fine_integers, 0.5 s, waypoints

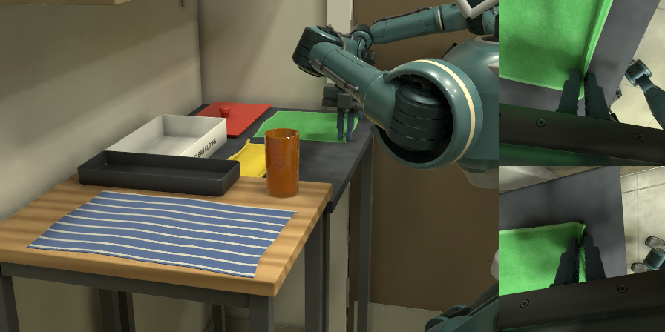R 572 -287 14, 10 -9 -99, -87 -48 -4, 9. L 480 -121 14, 4 2 -100, -88 -48 -5, 9. Base. Camera -605 1241 547, 68 -65 -33, -70 -72 -3
57247,-28669,1431,26780,-15825,1987,878,48041,-12090,1366,-26653,15798,-373,947,0,0,0

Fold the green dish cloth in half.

57899,-28270,1042,26742,-15791,1924,547,48518,-11797,975,-26720,15837,-312,429,-6,-1,-1
